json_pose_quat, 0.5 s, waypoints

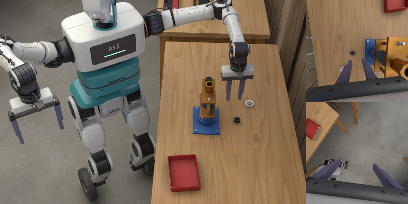R 472 -407 1193, 0 0 -100, 0 -100 0, 128. L 454 420 967, 1 0 -100, -39 -92 -1, 40. Camera 1532 -491 2301, -64 31 -70, 45 89 -2
{"right": {"position": [0.472, -0.407, 1.193], "rotation": [0.000, -1.000, 0.000, 0.000], "gripper": 0.128}, "left": {"position": [0.454, 0.420, 0.967], "rotation": [0.002, -0.980, 0.201, -0.005], "gripper": 0.040}}

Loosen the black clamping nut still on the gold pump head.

{"right": {"rotation": [0.000, -1.000, 0.001, 0.000]}, "left": {"position": [0.401, 0.380, 1.052], "rotation": [0.002, -0.878, 0.479, 0.001]}}
